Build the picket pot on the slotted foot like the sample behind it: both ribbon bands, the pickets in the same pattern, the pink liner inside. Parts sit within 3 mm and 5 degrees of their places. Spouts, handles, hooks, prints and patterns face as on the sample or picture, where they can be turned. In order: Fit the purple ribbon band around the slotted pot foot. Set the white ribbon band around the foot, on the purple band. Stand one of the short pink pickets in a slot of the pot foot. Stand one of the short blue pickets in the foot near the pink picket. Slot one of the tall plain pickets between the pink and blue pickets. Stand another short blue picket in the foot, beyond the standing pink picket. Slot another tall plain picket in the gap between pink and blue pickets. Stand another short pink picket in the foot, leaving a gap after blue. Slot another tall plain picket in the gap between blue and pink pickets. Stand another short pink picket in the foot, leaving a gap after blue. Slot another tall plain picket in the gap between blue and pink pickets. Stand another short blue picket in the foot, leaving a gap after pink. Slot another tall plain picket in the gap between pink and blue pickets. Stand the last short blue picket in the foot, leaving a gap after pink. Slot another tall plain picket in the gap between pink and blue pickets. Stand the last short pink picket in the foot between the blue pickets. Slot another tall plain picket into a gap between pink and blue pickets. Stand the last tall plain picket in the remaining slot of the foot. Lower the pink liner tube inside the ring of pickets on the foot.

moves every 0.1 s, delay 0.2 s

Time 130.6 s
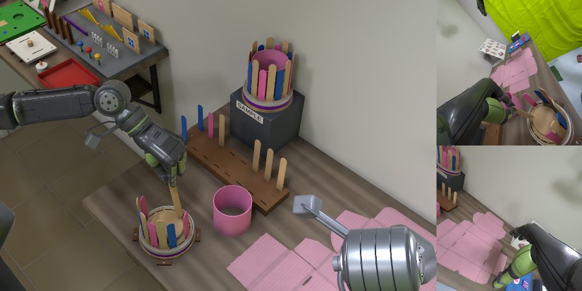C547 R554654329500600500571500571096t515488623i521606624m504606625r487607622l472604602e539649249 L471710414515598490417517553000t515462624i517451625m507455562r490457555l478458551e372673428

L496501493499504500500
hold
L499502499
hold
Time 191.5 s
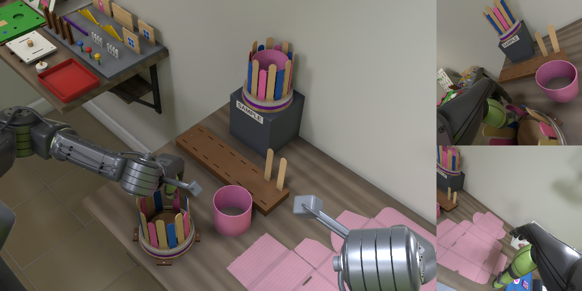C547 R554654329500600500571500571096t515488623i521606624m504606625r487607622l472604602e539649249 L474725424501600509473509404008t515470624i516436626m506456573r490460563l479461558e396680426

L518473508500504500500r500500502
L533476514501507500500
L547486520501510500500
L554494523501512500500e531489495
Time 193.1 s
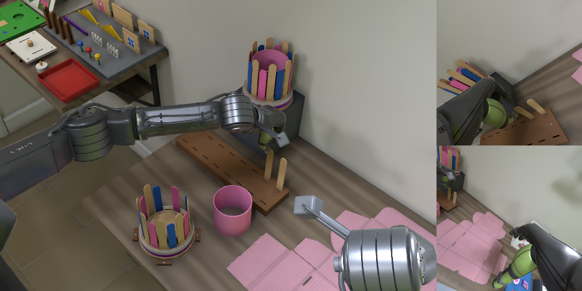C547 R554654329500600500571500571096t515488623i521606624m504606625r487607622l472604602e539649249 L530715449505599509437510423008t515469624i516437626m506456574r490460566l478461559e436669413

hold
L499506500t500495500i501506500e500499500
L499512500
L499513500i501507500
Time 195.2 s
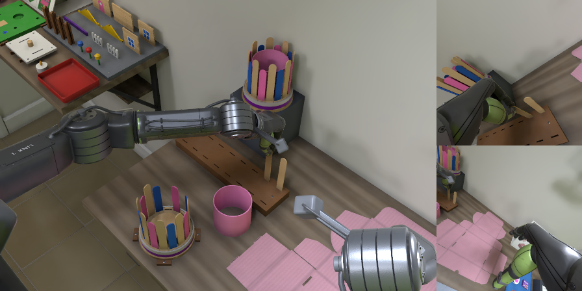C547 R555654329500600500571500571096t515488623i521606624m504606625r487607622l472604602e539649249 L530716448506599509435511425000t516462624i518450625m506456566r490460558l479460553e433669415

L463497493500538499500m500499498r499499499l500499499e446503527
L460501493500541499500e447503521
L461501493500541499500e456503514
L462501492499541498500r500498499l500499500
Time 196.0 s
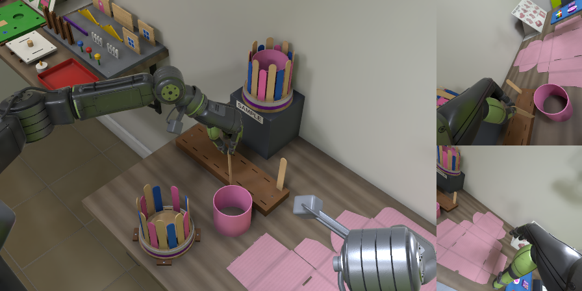C547 R554654329500600500571500571096t515488623i521606624m504606625r487607622l472604602e539649249 L503712442513599499402513512000t516462625i518450625m506455563r490457556l478458551e401672428

L462501491498543499500
L461501491498543500500
L462500492498543500500
L465501492498539500500e518490499
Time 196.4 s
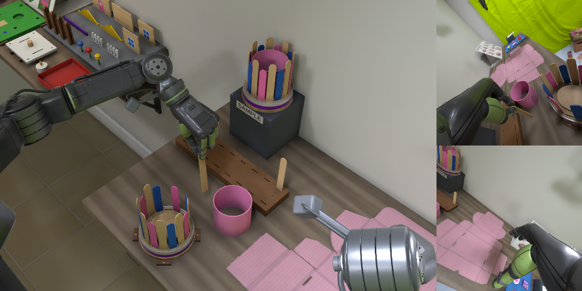C547 R554654329500600500571500571096t515488623i521606624m504606625r487607622l472604602e539649249 L485712438511599488432516572000t516462625i518450625m506455563r490457556l478458551e403673427

L470502493499534501500
L477500495499525501500
L485500496499516501500t502489496
L492501498500508501500
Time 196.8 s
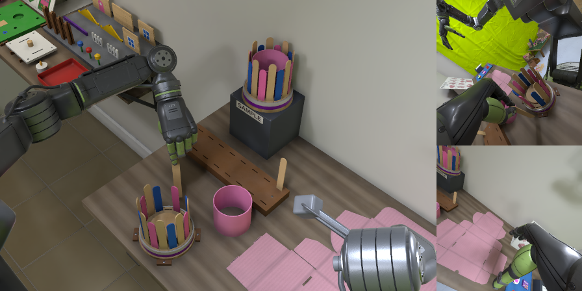C547 R554654329500600500571500571096t515488623i521606624m504606625r487607622l472604602e539649249 L471712435503598483478518596000t516462625i518450625m506455563r490457556l478458551e408670427

hold
L499501499500501501500
hold
hold
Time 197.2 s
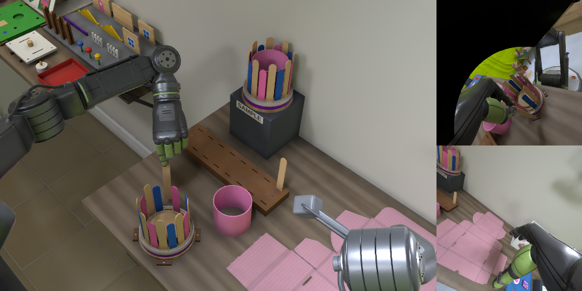C547 R554654329500600500571500571096t515488623i521606624m504606625r487607622l472604602e539649249 L468712434501598482488518598000t516462624i518450625m506455563r490457556l478458551e409670427

hold
hold
L499501493t503489496i500508497
L499502487
L499502486501499500500
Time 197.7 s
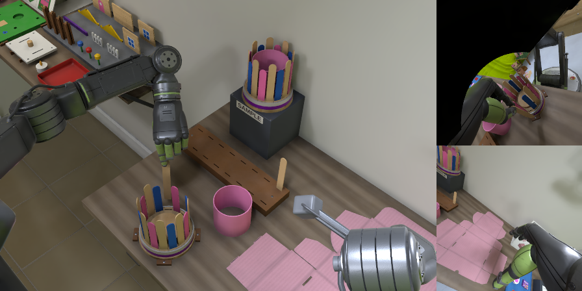C547 R554654329500600500571500571096t515488623i521606624m504606625r487607622l472604602e539649249 L468712434500598482488518598000t516462624i518450625m506455563r490457556l478458551e408670427

L499502488
L500502491
L500501495
L499501498
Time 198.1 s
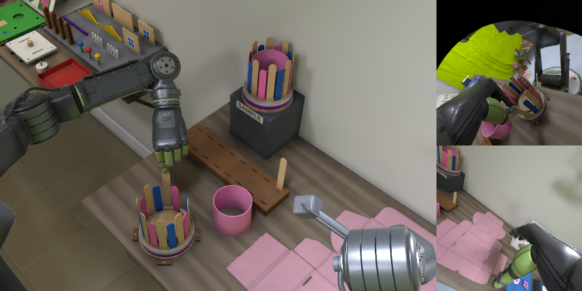C547 R554654329500600500571500571096t515488623i521606624m504606625r487607622l472604602e539649249 L469713429500599483488517598000t516462624i517450625m506455563r490457556l478458551e405672427

L499501499
hold
hold
hold
hold
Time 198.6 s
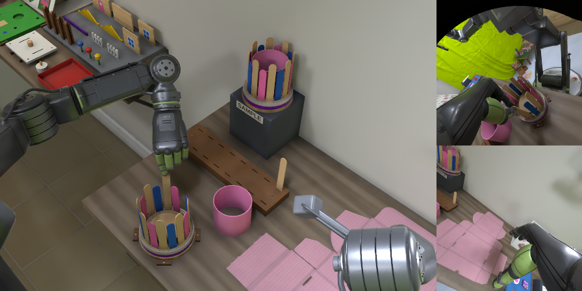C547 R554654329500600500571500571096t515488623i521606624m504606625r487607622l472604602e539649249 L469713428500599483487517598000t516462624i517450625m506455563r490457556l478458551e405673427

hold
L499501499501501500500
L499501498501503500500
hold
L499502499
L499504500
L499507500
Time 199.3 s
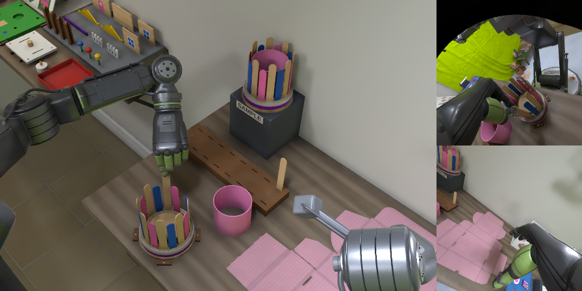C547 R554654329500600500571500571096t515488623i521606624m504606625r487607622l472604602e539649249 L469713427500599484490516598000t516462624i517450625m506455563r490457556l478458551e405673427

hold
hold
hold
L498502492506501499500
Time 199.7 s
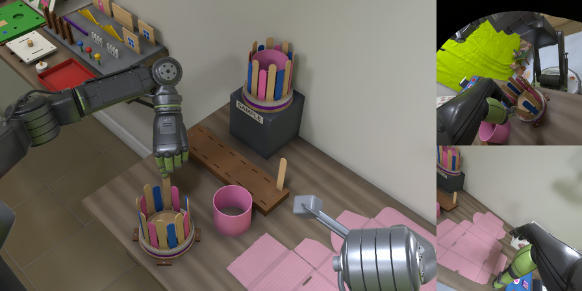C547 R554654329500600500571500571096t515488623i521606624m504606625r487607622l472604602e539649249 L469715428500599484490516598000t516462624i517450625m506455563r490457556l478458551e405673427

L497503485511502498500
L497506488509501498500
L498509496
L499511500
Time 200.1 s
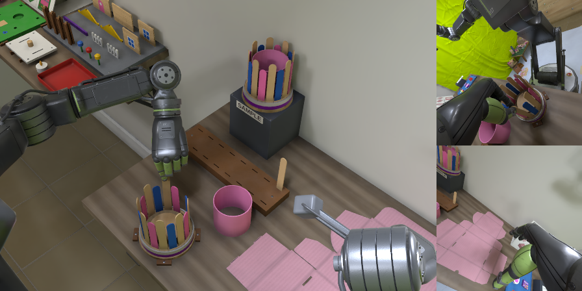C547 R554654329500600500571500571096t515488623i521606624m504606625r487607622l472604602e539649249 L468715424501600493492507599000t516462624i517450625m506455563r490457556l478458551e401674427

L499513500
L499511500
L499508500
hold
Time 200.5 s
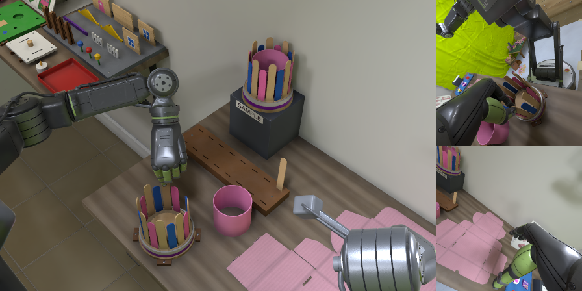C547 R554654329500600500571500571096t515488623i521606624m504606625r487607622l472604602e539649249 L468719424502600495492505600000t516462624i517450625m506455563r490457556l478458551e400675427

hold
Lt501491497i501505498
Lt500497499i500502499
Lt500501500i500499500
Lt500503500i499497501
Lt500504500i499494502
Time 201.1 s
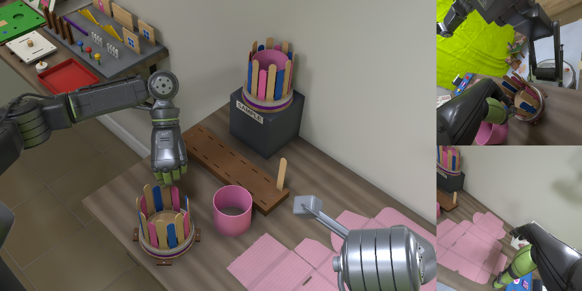C547 R554654329500600500571500571096t515488623i521606624m504606625r487607622l472604602e539649249 L468720424502600495492505600000t517463624i517451625m506455563r490457556l478458551e400676427

Lt500510499i498482500m500501505r500502503l501502503
Lt499509500i498486500m500500506r500501503l500501503
Lt499503500i499492499m500501505r500502506l500501504
Lt499497500m500500502r500501504l500501502
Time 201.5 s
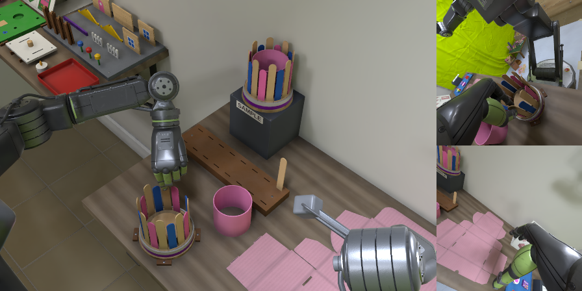C547 R554654329500600500571500571096t515488623i521606624m504606625r487607622l472604602e539649249 L468720424501600495492506600007t516471624i516441626m506456566r490458557l478459553e400676427

Li500501500m500500502l501502504
Lm500500502r500500502
Lm500500502r500500502l501501503
L499499499m500500502r500500502
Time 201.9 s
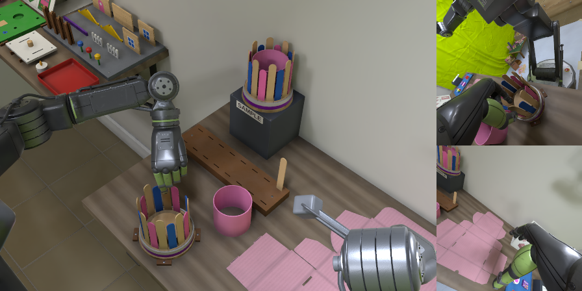C547 R554654329500600500571500571096t515488623i521606624m504606625r487607622l472604602e539649249 L468720424501600495492506600009t515470624i515436626m506456570r490459562l478461557e400676427

L499490499m500500502r500500502
L501480500500499500500m500500502r500500502l500499501
L511475503500491500500m500500502e505487503
L523476505500481500500e508487502
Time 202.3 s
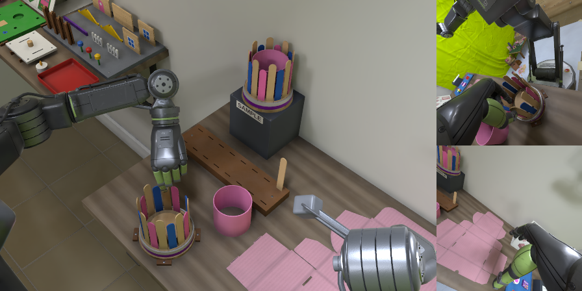C547 R554654329500600500571500571096t515488623i521606624m504606625r487607622l472604602e539649249 L468717424501600495492506599008t515470624i515437626m507456572r490459565l479461559e400675427

L534486508499470500500m500500501e508493500
L540496509499462499500e506499500
L541501510499459499500
L540500509499458499500
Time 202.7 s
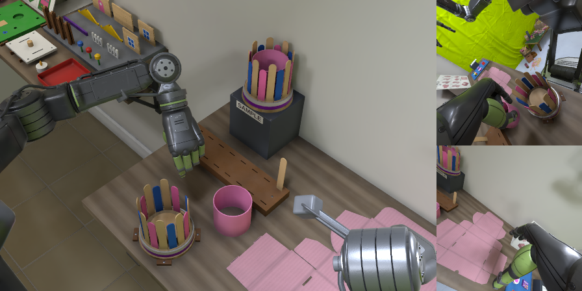C547 R554654329500600500571500571096t515488623i521606624m504606625r487607622l472604602e539649249 L482710427503600495453506588008t515470624i515437626m507456574r490459566l479461560e404671428

L540501509500458498500
L540502509500458498500
L540502508500458498500
L539501508500458498500e512491499
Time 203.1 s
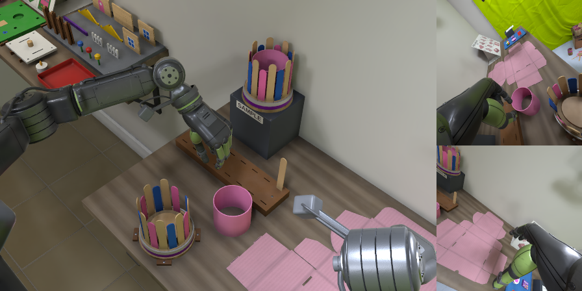C547 R554654329500600500571500571096t515488623i521606624m504606625r487607622l472604602e539649249 L499710432506600497411507544008t515470624i515437626m507456574r490459566l479461560e405672427

L539501508501458498500e520489497
L540501508501458498500e529492492
L540501508501458498500
L540501509501458499500
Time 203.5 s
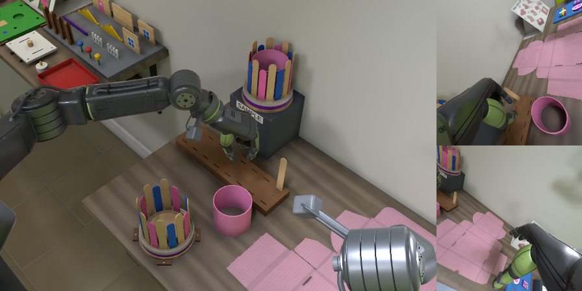C547 R554654329500600500571500571096t515488623i521606624m504606625r487607622l472604602e539649249 L517710436508600502402508485008t515470624i515437626m507456574r490459566l479461560e414668425

L540502509501459499500
L537504508502462499500
L526509505502473499500
L513514503502484500500
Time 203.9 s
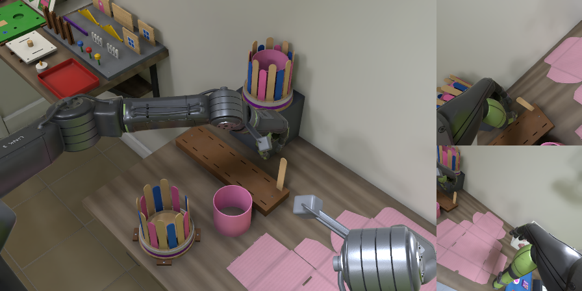C547 R554654329500600500571500571096t515488623i521606624m504606625r487607622l472604602e539649249 L534711440507600506427509433008t515470624i515437626m507456574r490459566l479461560e435666414

L503513502
L500506500501498500500
hold
hold
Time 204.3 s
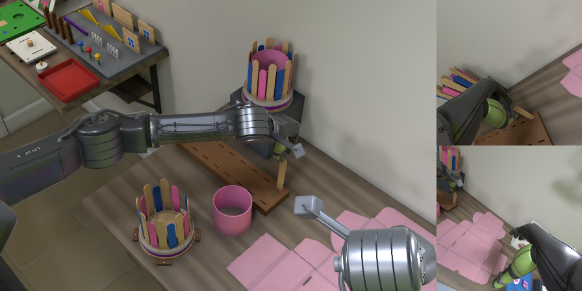C547 R554654329500600500571500571096t515488623i521606624m504606625r487607622l472604602e539649249 L537715441506599509437510423008t515470624i515437626m507456574r490459566l479461560e443667407

hold
hold
L498506500t500496500i501506500
L499512500
L499514500t500496500i501506500
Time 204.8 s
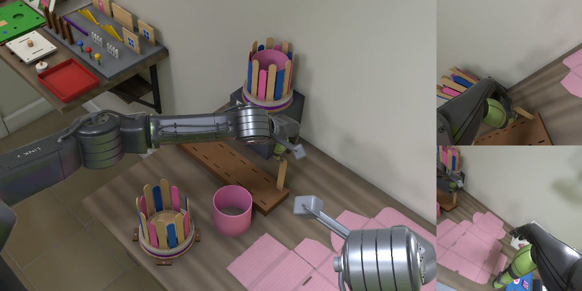C547 R554654329500600500571500571096t515488623i521606624m504606625r487607622l472604602e539649249 L537715441506599509437511423008t515470624i515437626m507456574r490459566l479461560e443667407

L499512500t500496500i501506500
L498509500t500496500i501506500
L499504500t500496500i501506499
L499501500t500496500i500504499
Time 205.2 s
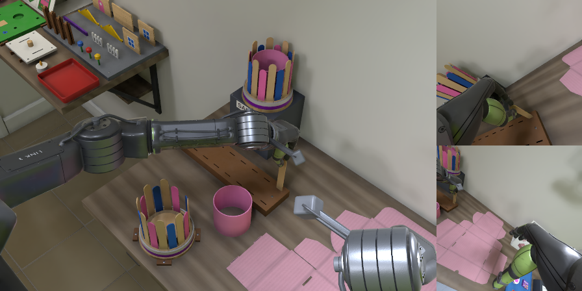C547 R555654329500600500571500571096t515488623i521606624m504606625r487607622l472604602e539649249 L537720441506599509437511423000t515464624i516445626m507456574r490459566l479461560e443670406

Lt500499500
Lt500496498i500505498r500500499
Lt501492497i502510497m500500497r500500497l500500497
Lt501491496i502511496l501500497
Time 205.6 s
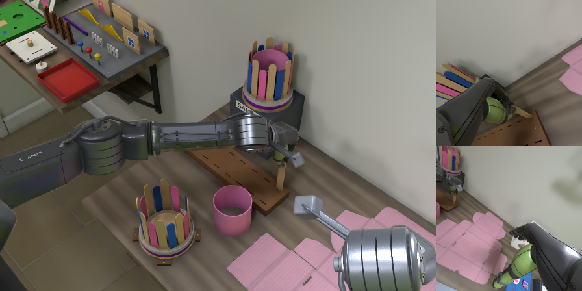C547 R554654329500600500571500571096t515488623i521606624m504606625r487607622l472604602e539649249 L537721441506599509437511423000t515462625i516448626m507456574r490459566l479461560e443670406

Lt501491497m500500497r500500497
Lm500500497r500500497l501499498
Lt501490497m500500497l500500498
L499499500m500500497r500500497l500500498
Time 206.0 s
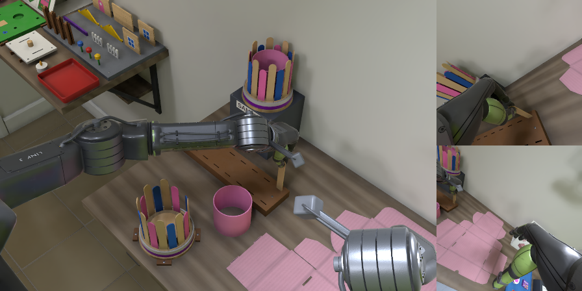C547 R554654329500600500571500571096t515488623i521606624m504606625r487607622l472604602e539649249 L537721441506599509437511423000t515462624i517450625m507456570r490459562l479460556e443670406

L499491500m500500497r500500497l500500498
L497481499
L492470498m500500497r500499497l500499498e491485513
L485463496499500500500e485482519
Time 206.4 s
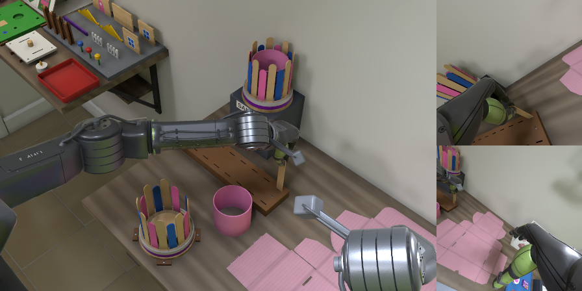C547 R555654329500600500571500571096t515488623i521606624m504606625r487607622l472604602e539649249 L537716441506599509437511423000t515462624i517450625m507456566r490459559l479460554e442668407

L471458492498500501500
L456458489498500502500m500499498r499499499l500499499
L446463487497500502500
L440470486496500503500
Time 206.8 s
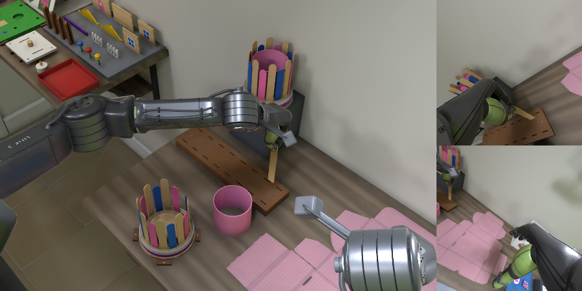C547 R555654329500600500571500571096t515488623i521606624m504606625r487607622l472604602e539649249 L526700438505600508437509423000t515462624i517450625m507456564r490458557l478459552e431661417

L437478485496499504500e455491523
L436482484496499504500e452491520
L436486484496500503500e452495516
L440494485497500503500e457499511
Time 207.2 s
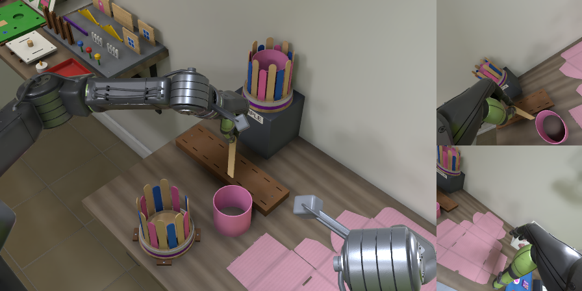C547 R554654329500600500571500571096t515488623i521606624m504606625r487607622l472604602e539649249 L501688431502600503437504422000t515462624i517450625m507455563r490458556l478458552e411658428

L462522490e468510506
L485550496
L497559499
L500549500499500501500
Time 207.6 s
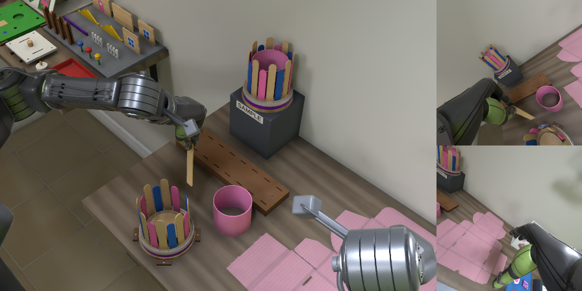C547 R554654329500600500571500571096t515488623i521606624m504606625r487607622l472604602e539649249 L484693427500600501437501422000t515462624i517450625m507455563r490458556l478458552e398659431

L499534499
L499520499
L499509499
L499504500
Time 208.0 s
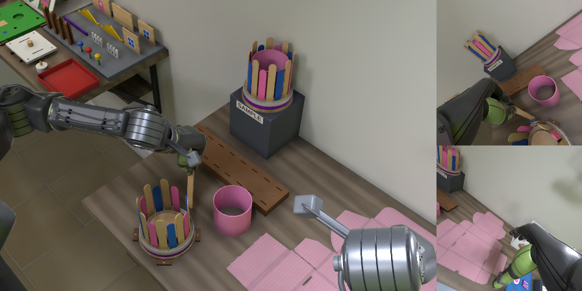C547 R554654329500600500571500571096t515488623i521606624m504606625r487607622l472604602e539649249 L484711427498600500437499422000t515462624i517450625m507455563r490458556l478458552e396670429

hold
hold
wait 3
L495502495
L490503490
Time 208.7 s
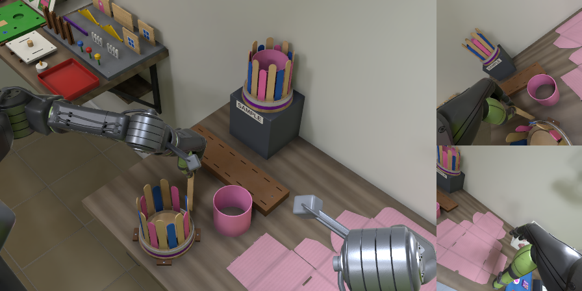C547 R554654329500600500571500571096t515488623i521606624m504606625r487607622l472604602e539649249 L484712427498600500437499422000t515462624i517450625m507455563r490458556l478458552e395670429

L490504491
L493504494
hold
hold
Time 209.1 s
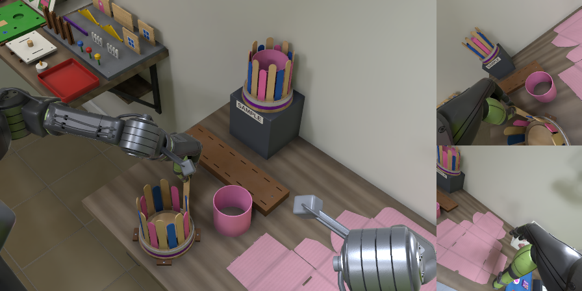C547 R554654329500600500571500571096t515488623i521606624m504606625r487607622l472604602e539649249 L481713424499600500437499422000t515462624i517450625m507455563r490458556l478458552e393671429

hold
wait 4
L499501500
L498501501
hold
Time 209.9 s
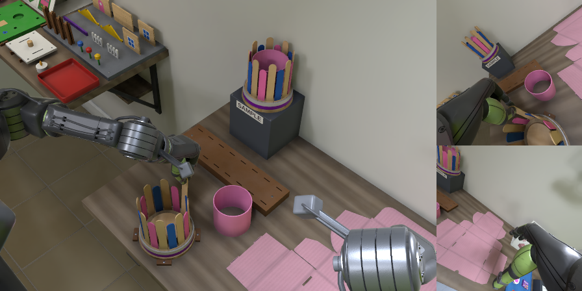C547 R554654329500600500571500571096t515488623i521606624m504606625r487607622l472604602e539649249 L481714423498600500437499422000t515462624i517450625m507455563r490458556l478458552e393671429

L499502500
L499504499
L499505499
L499504500
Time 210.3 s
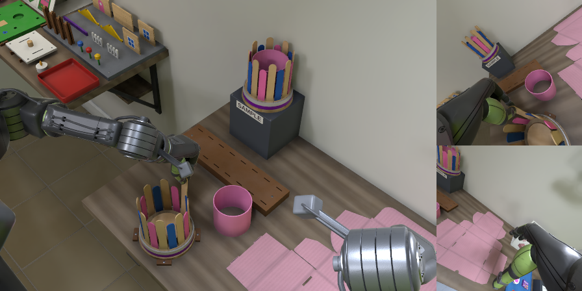C547 R554654329500600500571500571096t515488623i521606624m504606625r487607622l472604602e539649249 L480714424498600500437499422000t515462624i517450625m507455563r490458556l478458552e393671429

hold
hold
L499502499
L498502498501500499500
L494503494504500496500e494501500
